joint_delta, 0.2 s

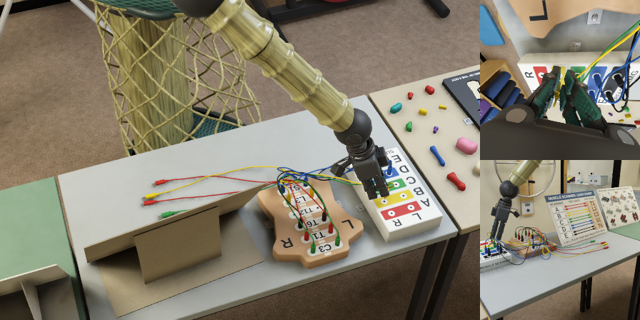R joints 116 39 21 93 -62 -21 -1, 834 -373 99, 31 16 -94, -49 87 -1, 11. Torso joints 768. Camera 1133 -1498 1464, -35 57 -74, 86 50 -2

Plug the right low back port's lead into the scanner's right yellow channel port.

R494505508496505497492489
